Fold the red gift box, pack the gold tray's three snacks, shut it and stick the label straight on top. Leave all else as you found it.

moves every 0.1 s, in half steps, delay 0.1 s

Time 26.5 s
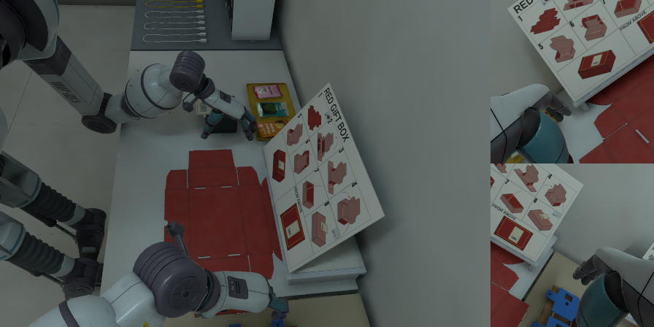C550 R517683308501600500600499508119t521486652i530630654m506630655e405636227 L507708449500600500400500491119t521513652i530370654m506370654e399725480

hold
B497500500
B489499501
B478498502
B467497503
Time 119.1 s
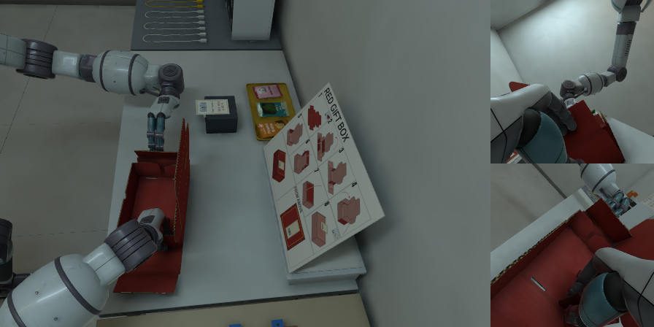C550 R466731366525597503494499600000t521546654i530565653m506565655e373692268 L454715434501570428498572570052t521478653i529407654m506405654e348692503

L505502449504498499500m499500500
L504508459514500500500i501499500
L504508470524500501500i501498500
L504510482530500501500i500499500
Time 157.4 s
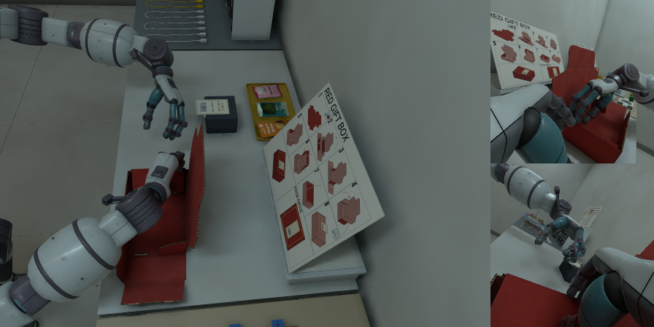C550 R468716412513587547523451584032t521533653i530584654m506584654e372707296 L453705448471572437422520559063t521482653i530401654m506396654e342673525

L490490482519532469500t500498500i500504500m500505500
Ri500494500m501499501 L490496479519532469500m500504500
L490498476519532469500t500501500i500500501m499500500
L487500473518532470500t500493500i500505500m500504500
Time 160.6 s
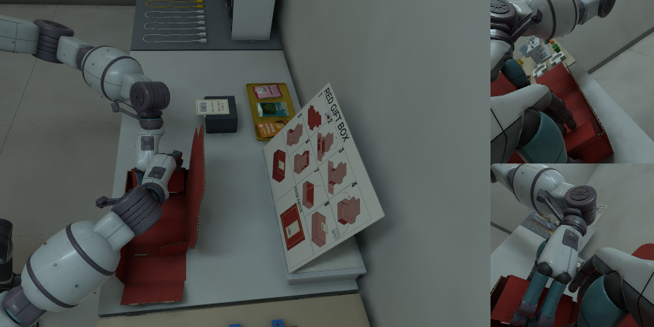C550 R466708399509591540520459589066t521515653i530601655m505601655e376701286 L451723412500600500489500599053t522479653i530406655m506405654e364676507

R488488438492512506500t500488500i500512500m500511500
R483490442492522506500t500488500i500511500m501511500
R481492451493530507500t500488500i500511500m501511500 Lt499499500
R479494458496534507500t500489500i500511500m500511500
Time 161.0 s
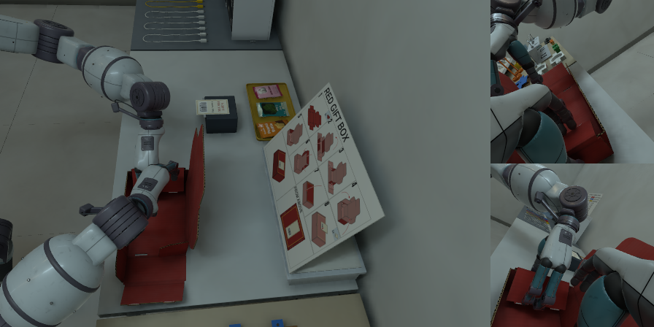C550 R463705386511594533535465587095t521500653i530616655m506616655e370699275 L451723412500600500489500599053t521479653i530406655m506406654e364676507

R481496462494534506500t500489500i500509501m500511500
R481496465494536506500t501490499i500508500m500511500
R482496466494536506500i500506499
R484496465494536506500t500496499i500504499
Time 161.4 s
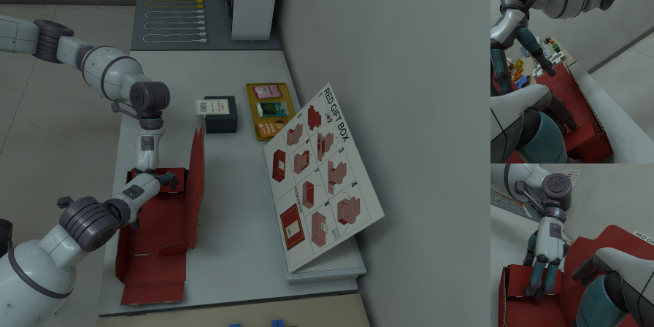C550 R460704379514595527556470577119t521489653i530627654m506628655e363700270 L451724412500600500489500599053t521479653i530406655m506406654e364676507

R482498466494536506500 Lt500499500
R482500466494536506500
R485500469494536506500 Lm499501501
R488502472494534506500
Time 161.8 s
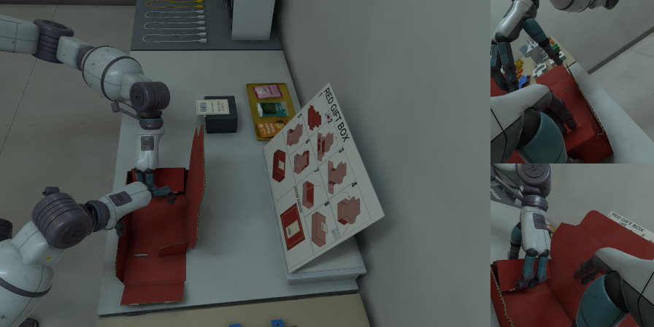C550 R456704370516597520579476556119t521486652i530630654m506630655e355705269 L450724412500600500489500599053t521479653i530406655m506406655e364676507

R492504473494534506500
R495506476492536506500 Lm500501500
R495508479492536506500
R498512482493536507500 Lm501501499
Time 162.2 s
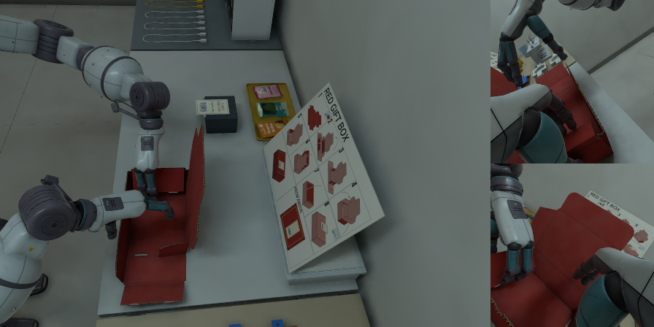C550 R455704363516598512592481534119t521486652i530630654m506630655e352709273 L450724412500600500489500599052t521478653i530406655m505406655e364676507

R498514484493536507500
R503514486492536506500 Lt501498500m501500499
R504516487492536506500
R505516489493536507500
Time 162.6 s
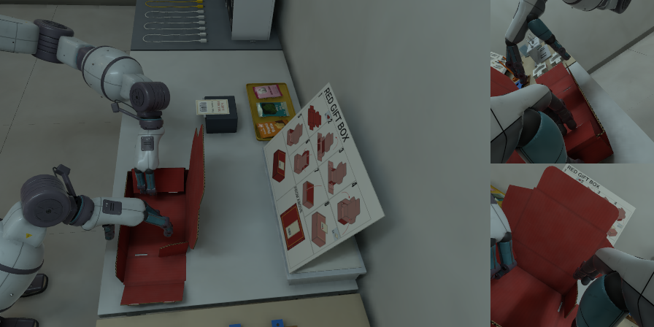C550 R455707359514599504599486507119t521486652i530630654m506630655e352713281 L451724412500600500489500599052t521478653i530406655m506406654e364676507

R504518487493534507500
R503512491493524504500 Lt500499500
R501506499496510501500
R501502501
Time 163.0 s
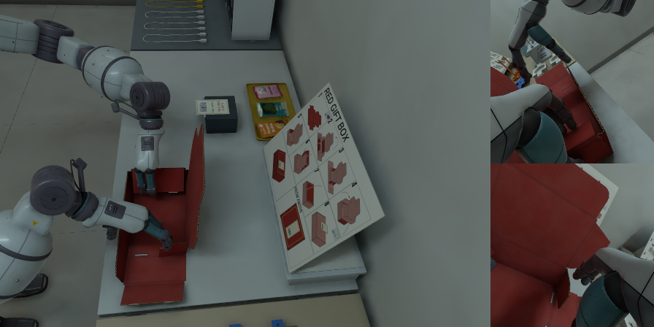C550 R455709357511599499599489489119t521486652i530630654m506630655e353715288 L451724412500600500489500599052t522478653i530406655m506406654e364676507

Lm499500500
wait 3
R499502501
hold
hold
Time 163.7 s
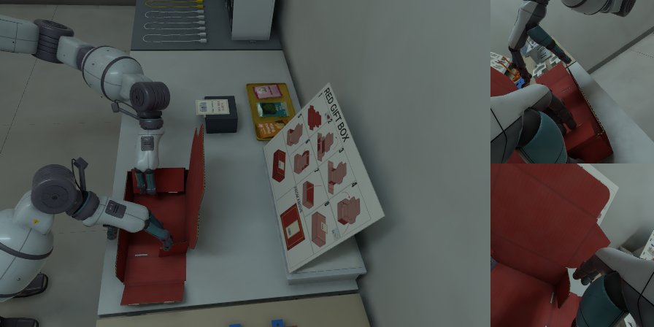C550 R455710357511599499599489490119t521486652i530630654m506630655e353715288 L450724412500600500489500599052t521478653i530406655m505406654e364676507

R497510497500500497500
R496522496 Lt500499500m501501501
R493528496500500494500 Lt499500500
R496526496 Lt499500500
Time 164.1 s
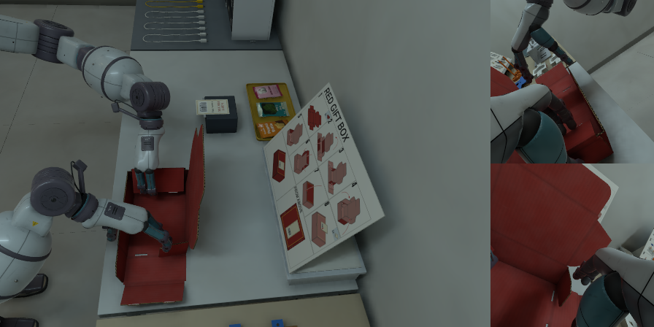C550 R455712357512599499599488490119t521486652i530630654m506630655e351716287 L451724412500600500489500599052t521478653i530406655m505406654e364676507

R503518497 Lt500500499
R510508498 Lt500499500
R510504501500500503500 Lt500499500
R504504501500500506500 Lm500500499
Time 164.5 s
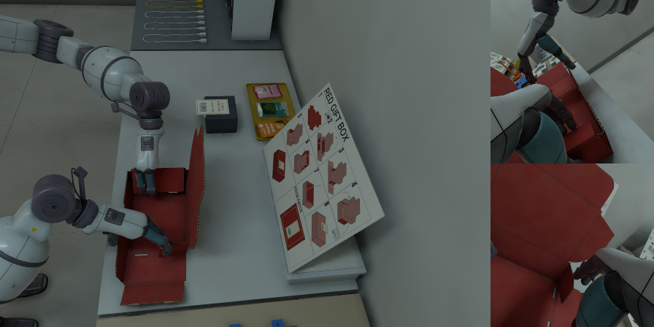C550 R455716356514599499598486490119t521486652i530630654m506630655e348717286 L450724412500600500489500599052t521478653i530406655m506406655e364676507

hold
Rt501501500
Lm499500500
Lt501500500
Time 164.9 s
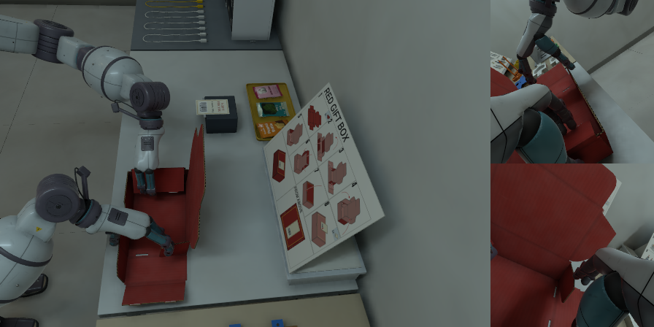C550 R456716356512599499599488490119t521486652i530630654m506630655e349716286 L450724412500600500489500599052t521478653i530406655m506405654e364676507

Rt500505502i500498501m500499500 Lm499501500
R500502500500500503500i500495501m500495500 Lm500501500
R500504497501500504500i500491501m500492500
R500506497501500504500i500493501m500490500
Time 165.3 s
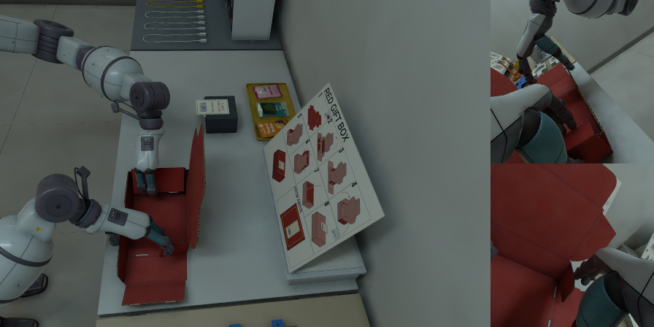C550 R456716356511599499599489490117t521489653i530627654m506627655e349716287 L450724412500600500489500599053t522479653i530406655m505406654e364676507

R500506497500500506500t500501500i500494500m500495500 Lt500499500
Ri500495500m500496500
R500504500499500504500t500504501i500498501m500501500
R500506500500500506500t500510502i500495501m500498500
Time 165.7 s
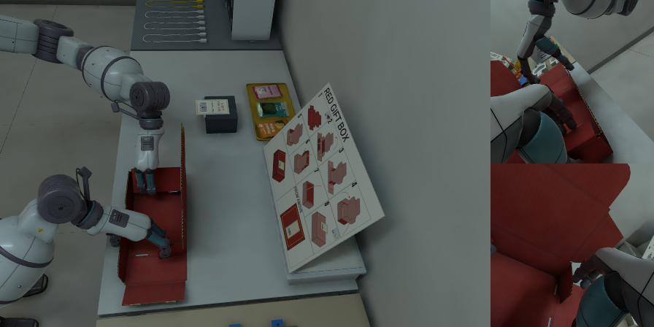C550 R455717356508600499599492490109t522491653i530620654m506619655e350716287 L450724412500600500489500599053t522479653i530406655m505406654e364676507

Rt500513502i500493501m500497500
R501508499
Lm501500500
R499508499500500506500t500504500i500492501m500498500
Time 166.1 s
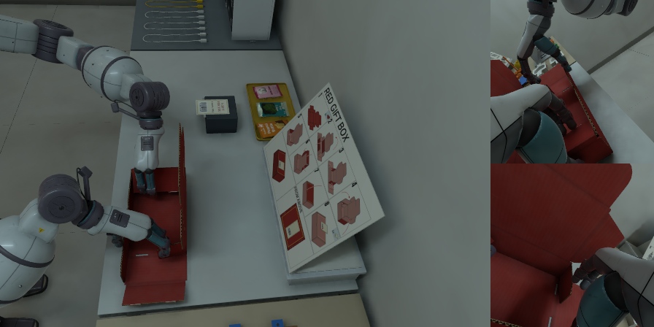C550 R456717356507600500599493490097t522501655i530619655m506617655e350716287 L450724412500600500489500599052t522479653i530406655m506406654e364676507

hold
Rt499504500
Rt500505500i499491501m500498500 Lt499499500
hold
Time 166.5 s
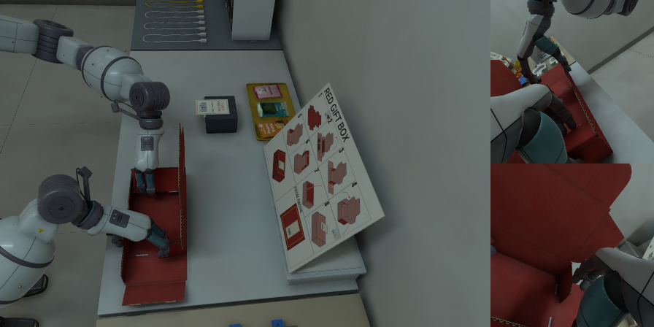C550 R455717356507600500599493490093t522503654i530618655m506614655e350716287 L450724412500600500489500599053t521479653i530406655m506406654e364676507

R501508499t500504500
Rt500502500 Lm499500500
Rt499500500i500495501
Rt500499500i500496500
Rm500501500 Lt500498500
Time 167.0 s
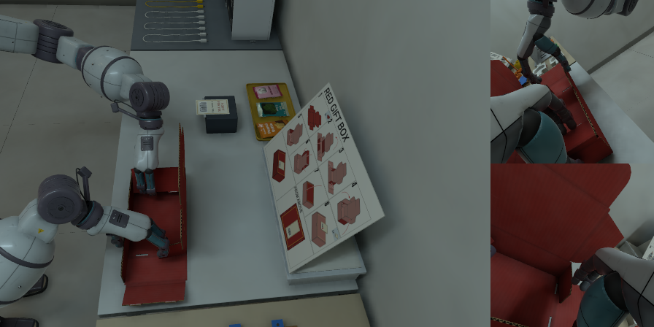C550 R455717356507600500599493490093t522501654i529616655m506614655e350716287 L450724412500600500489500599053t521479653i530406655m506405655e364676507

Rt500498500i500498500 Lt500499500i500501500
L506508500i500505500
Ri500501501m500503500 L508516500501498499500
Rt500499499 L507520501t500495500i500501500m500501500
Rt500500499i501500500 L504518507t501483497i500506499m500505499
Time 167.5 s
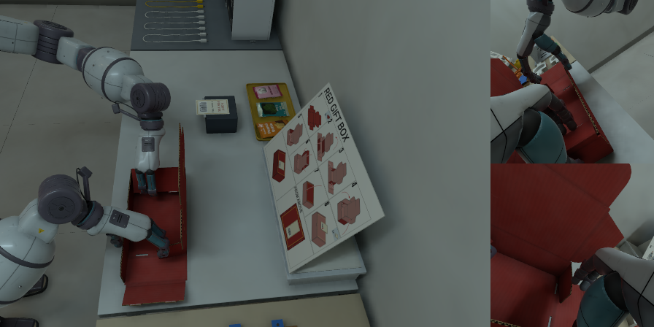C550 R455717356507600500599493490096t521499654i529616655m506615655e350716287 L451725412500600500489500599051t521478653i530409655m505405655e364676506

Rt500504500i501498500m500499500 L503518508t502472494i500513497m501509498
Rt500506501i501496500 L502516507t503470492i500518496m501510497
Rt500504501i500496501 L500516506t502475493i499518495m500510498
Rt500501500i500494500m500498499 L500516506t501483495i499515496m500509499
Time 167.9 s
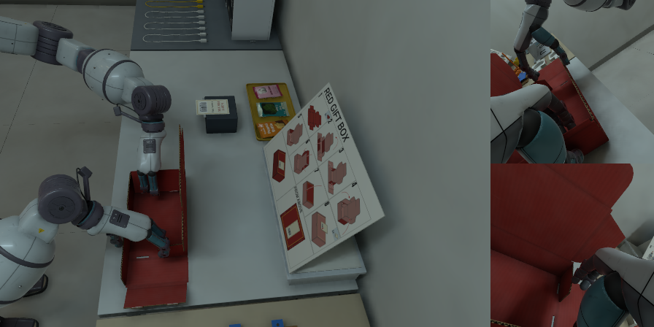C550 R455717356507600500599493489095t521502654i530618654m506616655e350716287 L451728414500600500488500599023t523459650i530418653m506414653e363677506

Rt501499500i500495501m500499500 L500514503i500515496
Rt501498500i500495500 L500514503t501487496i500517495m500506499
Ri500499501m500503501 L500514506t501485496m500506499
Rt500497499i500500501m500503500 L500514506t501485496i499517495m500506499
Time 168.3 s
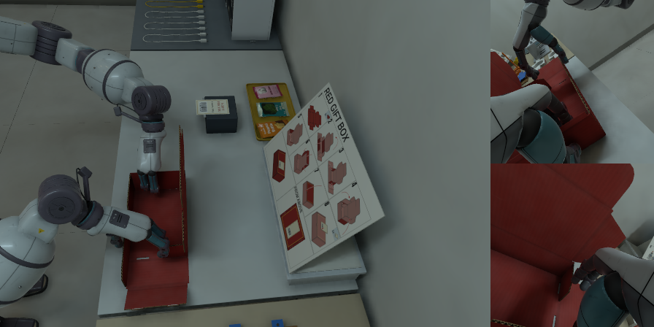C550 R455717356507600500599493489095t521501654i530617654m506615654e350716287 L451729415501600500488500599012t523454649i530422652m506421652e362678507

Ri500501500 L500514506t501485496m500506499
L500514506i500518495m500507498
Rt500499500 Lt501485495i500519494m500508497
hold
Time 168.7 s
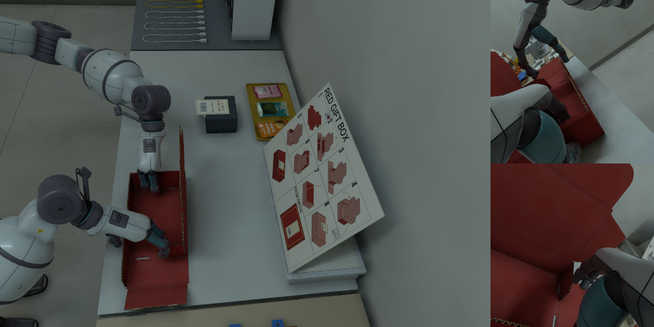C550 R455717356507600500599493489099t521498653i529618654m506618655e350716287 L451729416501600500488500599007t522451649i530424653m506423652e361678507

hold
Ri501499500
L501514504
hold
Ri500499501
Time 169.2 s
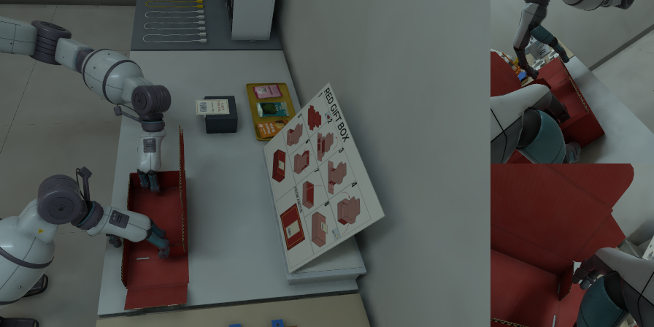C550 R455717355507600500599493489100t521498653i530618654m506618655e350716287 L451729416501600500488500599007t522451649i529425653m505424652e361678507

Lm501508497
hold
hold
R501476501t500503500i500498500m500497500 Lt500486495
R497446503500494503500t500506500i500495500m500494500
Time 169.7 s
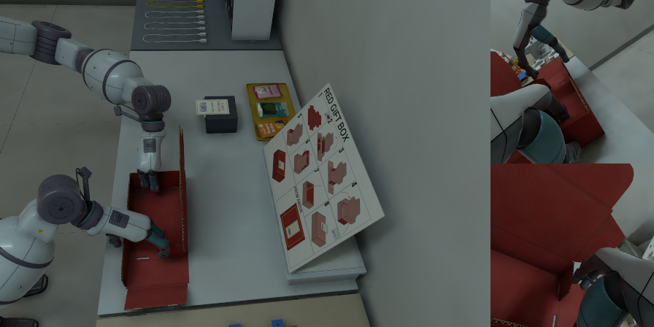C550 R455717355506600500599494489100t521498653i530618655m506618655e351716287 L451729416501600500488500599006t522451649i529425653m506424652e361678507

R499442510501480499500t500509500i500492500m500491500
R499464516504468496500t500511500i500490500m500490500e509480467 Lt500485495i500518493m500509496
R499478518506462494500t500511500i500490500m500489500
R499486518507460493500t500511500i500490500m500489500
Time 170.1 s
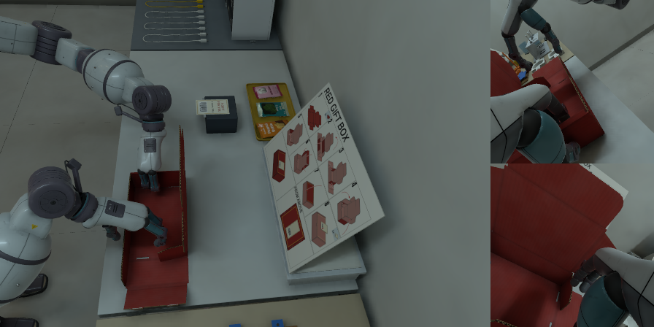C550 R454706358509600503599491507078t521509653i530608655m506607655e354712282 L451730416501600500488500599005t522451649i530426653m506426652e361678507

R499492521508460494500t500510500i500490500m500489500 L500512508
R500494523508460494500t500510500i500489500m500489500 L499512513
R503494525510458493500t500509500i500489500m500489500 L499512516
R506494528510458493500t500509500i500489500m500489500 L497510514t501484495i500517494m501509496
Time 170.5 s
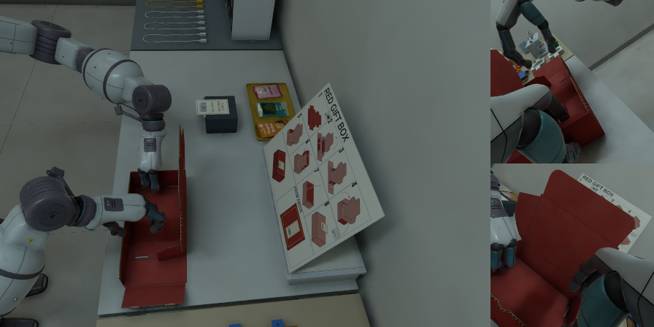C550 R454704363512599510592486536052t521521653i530594655m506593655e354709275 L451730417501600500488500599004t521451650i530428653m506426652e361677508

R509498531510460493500t500509500i500494500m500495500 L497510514
R512500537508460491500t500499500m500499500 L497510514e496494510
R513502541507460493500t500502499i500495499m500498499 L497510517
R515504545508460494500t500501500i500497500m500498500 L497512517
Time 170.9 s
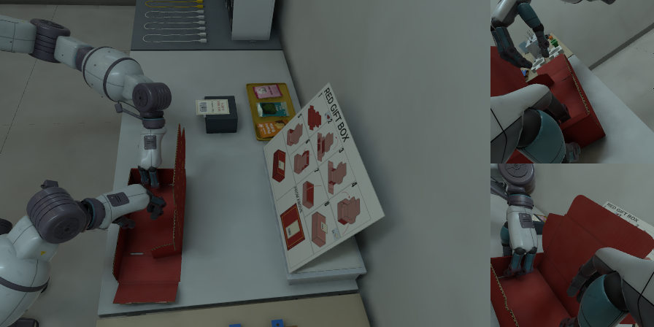C550 R456703371513597518576478561038t521528653i530587655m506586655e358705271 L451730420501600500488500599004t521452650i531429653m506426652e360676510

R519506549508458494500t500504500i500498500 L497512514
R521508551510458493500t500500501m499500500 L497510514i499514494m500510495
R522508552510460493500t500504499i500497499m500498499 L497510514
R522510555507460493500t500502500i500500499m500499500 L497510514
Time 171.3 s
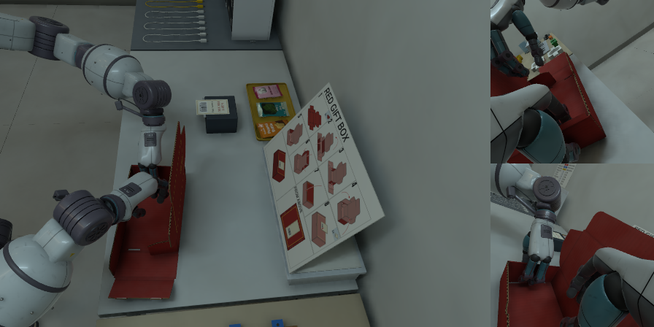C550 R459704382511596527552471580034t522530653i530584655m506584654e366702274 L450730422501600500488500599004t521452650i531429653m506426652e359676511

R524508556507460493500i500501500 Lt502483494i499515494m501511495
R522510560508460494500m500501500 L499510507
R519512563510464493500m500501500
R515516568510470493500
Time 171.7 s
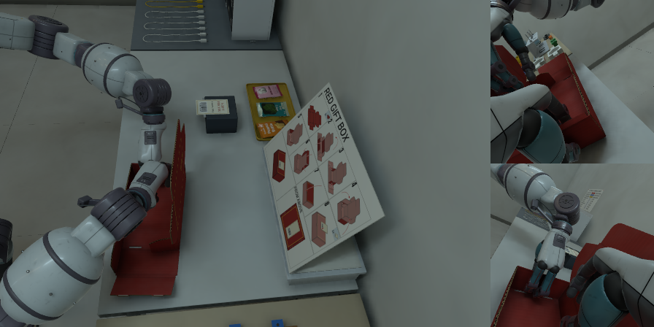C550 R463705393507594533528466590031t522532653i530584654m506583654e374700281 L450730423501600500488500599004t521452650i530429653m506427652e358676512

R507522571510482496500
R500524572511492497500
R494526569511498497500
R494524564511502497500
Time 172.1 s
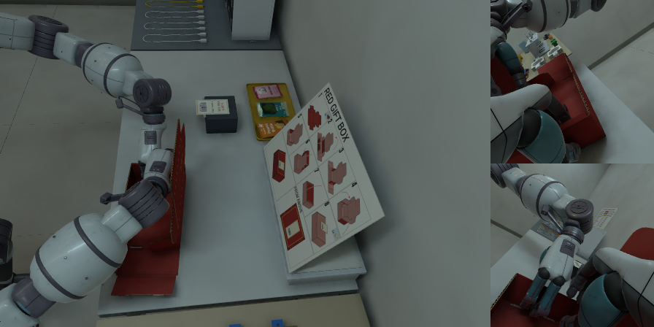C550 R464709409505591542512458590032t522532653i530584655m506584654e379702293 L450730423501600500488500599004t521452650i530429653m506427652e358676512

R496516541507504498500 Lm500512494
hold
R500500500
hold
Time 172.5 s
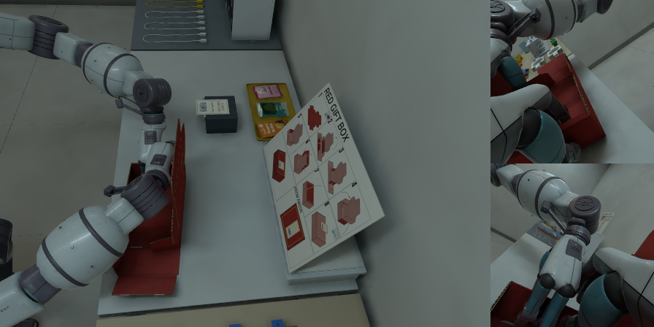C550 R464712418507588546513453587032t522532653i530584655m506584654e377705299 L450730424501600500488500599004t521452651i530429653m506427652e358676512

R500504500500502500500 Lt502486496i499512496
R499512499500510500500 Lt502490498i499509497m501509496
R497520497500516500500 Lt501493498i499507498m500507497
R499522496500512500500 Lt501494498i500505498m500505498
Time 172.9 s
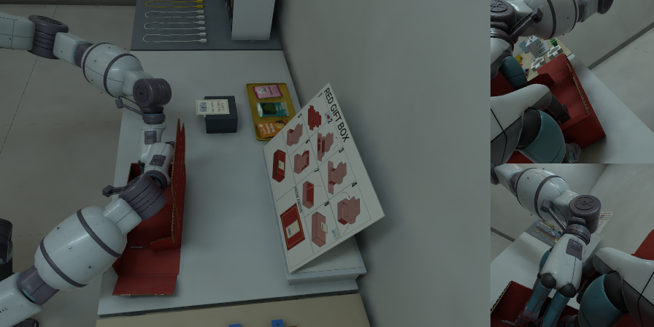C550 R463714417509588546517453587032t522532653i530584655m506584654e374707298 L450730424501600500488500599004t521453651i530429653m506428652e358676512

R501518499 L500510503t501495499m500503499
R501518501i500499500 L500512503t501496499i500504499
R500520503 Li500503499m500502499
R499524501 L500512503t501496499i500502500m500501500
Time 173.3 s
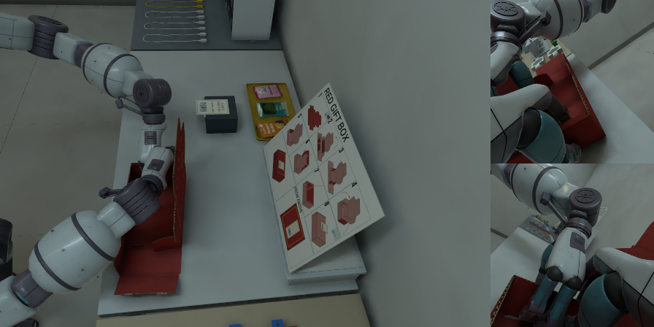C550 R463717417511588546520453586032t522532653i530585655m506583654e372708298 L450730424501600500488500599005t521454652i530429653m506428652e358676512

R501528501
R501528501i500496500m500501501 L501512501
L501512501m500502500
Ri500493499
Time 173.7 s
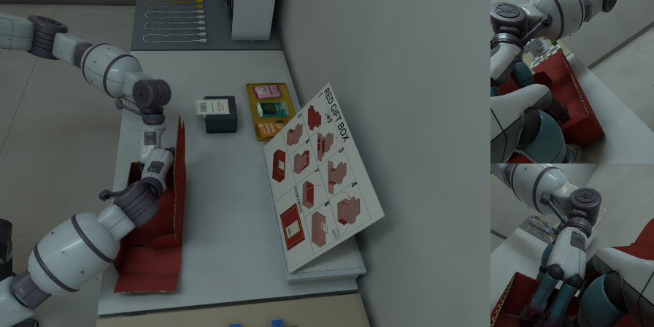C550 R463718417511587547520452585033t522532653i530588655m506583654e371709298 L450731424501600500488500599006t521454652i530429653m506427652e358676512

Ri500492499m500501501
Ri500491499
Ri500491499
Ri500490499 Lt502497499m500501500
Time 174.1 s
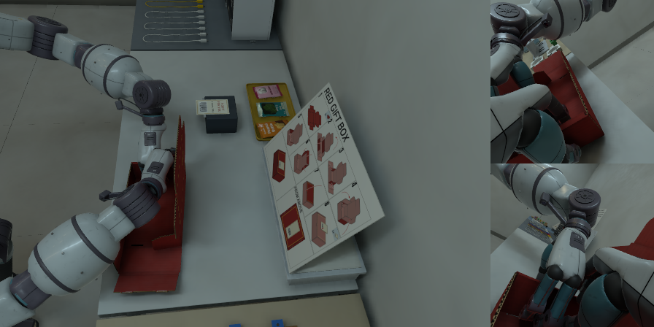C550 R463718417511587548520451585033t522532653i530587655m506583654e371709298 L450731424501600500488500599006t521455652i530429653m506427652e358676511

R501524504 Lt501498500i500501500
R501528504i500489499m499503502 Lt501499500m500500501
R500530503i500489498 Li499500500
R501534501i500488498
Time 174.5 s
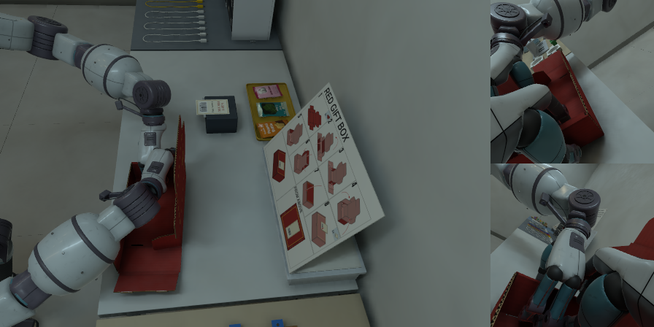C550 R463718417511587548520451585033t522532653i530587655m506583655e371709298 L450731424501600500488500599007t521455652i530429654m506427653e358676511

Rm500504501
R501532501493500502500i500487497 Li500501500
L504504501499500501500t501499500
R500532503i499486497 Li501500500
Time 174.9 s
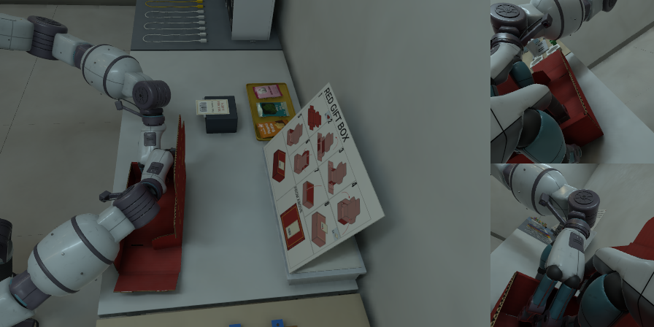C550 R463718417512587548521450584032t522532653i530587655m506582654e370709298 L450732424501600500488500599008t521455652i529428654m506427654e358676511

Ri499485497m500505501
hold
Ri499484497m500506502 Li500501500
hold
Ri499483497
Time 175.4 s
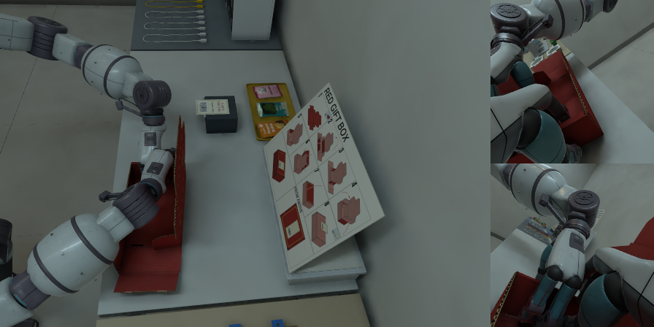C550 R463718417512587549521450584032t522532653i530587655m506583654e370709298 L450732424501600500488500599008t521455652i530428654m506427654e358676511

Rm500506502
Ri499482496
Ri500482496
Ri500481496m500507502 L503504503
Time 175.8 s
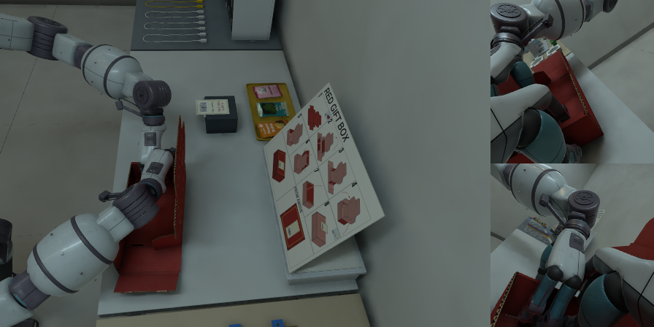C550 R463718417512587549521450584032t522532653i530586655m506583654e370709298 L450732424501600500488500599008t521456652i530428654m506427654e358676511

hold
Ri499480495m500507502
hold
Ri499480495m500508503 L504504501
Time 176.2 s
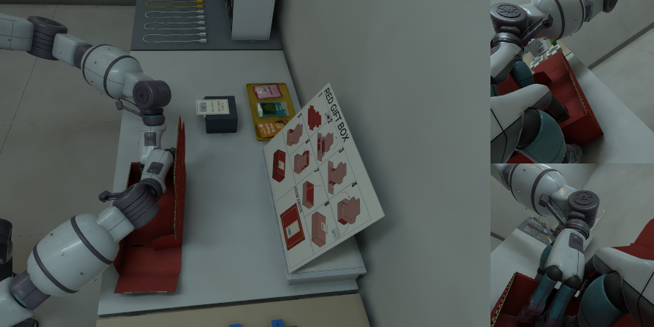C550 R463718417512587549521450584032t522532653i530586655m506582654e370709298 L450732424501600500488500599008t521455652i530428654m506426654e358676511

hold
Rt500503500i500493499m500500502
Rt500506498m501500500 L504502501t499500500i500499500m500500501
Rt500506499i500494499m500499500 L504500501t500501500m500499500
L504498501i500499500
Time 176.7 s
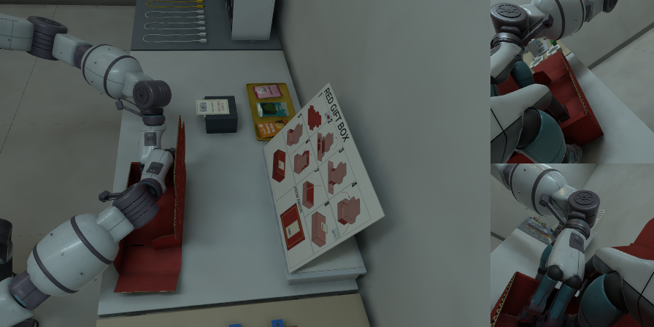C550 R463718417512587548521450584027t522537652i530587655m506582654e370710298 L450732424500600500488500599009t521456653i530427654m506426654e358676511

L504498501t500502500i500499500m500498499
L504498501i500498500m500498500
R500510497 L504484501t500506500i500494500m500495500
R498476487489498503500 L504462501t500509500i500491500m500492500
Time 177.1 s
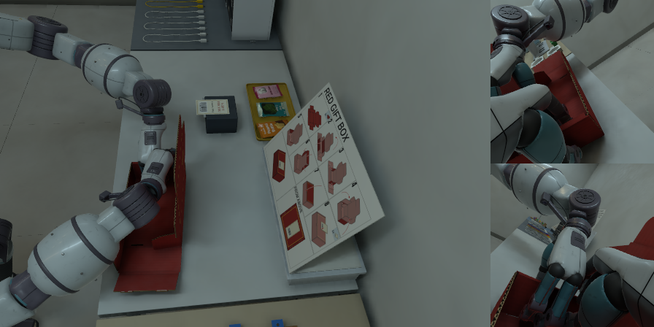C550 R463718416511587548521451585025t522538652i530586655m506581654e371709298 L450730424500600500488500599014t521458653i530425654m506423654e358676512

R494452466483496503500 L504438501t500509501m500493501
R486450437477494503500t500502500i500495499m500499500 L501418501
R477464414475492503500t500503499i500495499 L500410494501500501500i500498501
R474470409475490503500t499496501i500499501 L502412480504500504500e535462498
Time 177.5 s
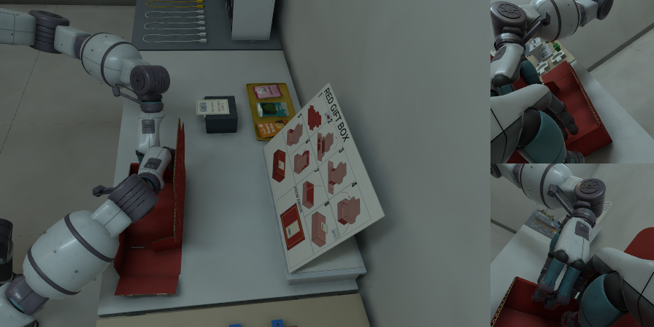C550 R461708404507594535519465592021t522540652i529581654m506581654e376701288 L450714424502600502489499599030t521467653i530417654m506416655e360670514

R474476411473488505500i501500501 L503430456511500505500i500499500e552464478
R469484414476488505500 L510452432520500505500e570470454
R460488417477486503500i502500500 L509490419523500505500
R455492420480486503500 L502534426520502505500m499495500
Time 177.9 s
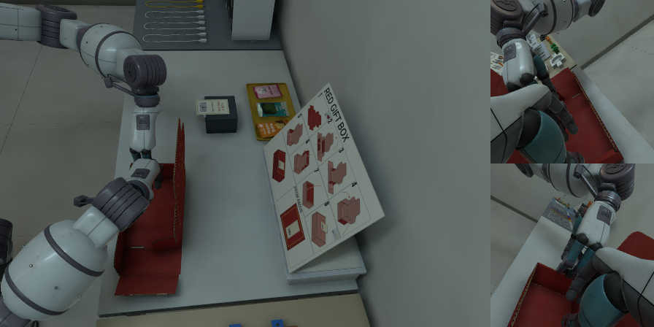C550 R455704384503598518513481597024t521535653i530579655m505580654e377693274 L451704412500599515491485599030t521468654i530416654m506419654e373664506

R451494422483488503500i501502500 L499566452514502503500m499496500
R439498427484484502500i500501500m501503501 L502586480m499496500
R438504429486484500500m501503501 L501572493
R439508427489486500500 L500538500m500501500
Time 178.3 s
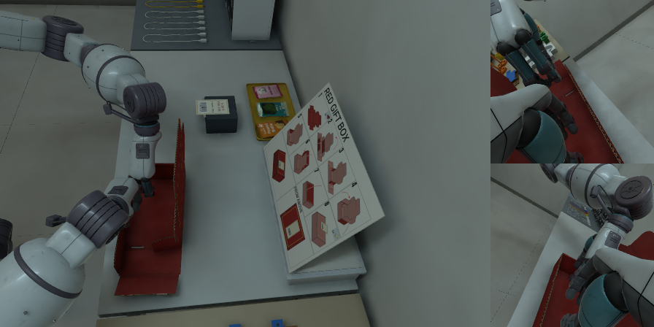C550 R445704368501600509506491599025t521535653i530581655m505580654e373688263 L450718406499598520493480598032t521468654i530416654m505415654e376668500

R439512425490488502500
R438516423490488499500
R445530427493490490500e430478435
R456550436495494476500e408482434
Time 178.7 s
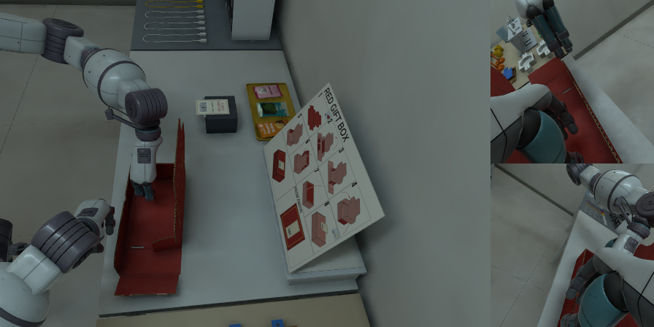C550 R431708350505600501497499600026t521535653i530581655m506581654e358681245 L451720406499598521492479598031t521468654i530416654m505416654e375670499

R469550451498496473500
R484526476498498484500
hold
hold
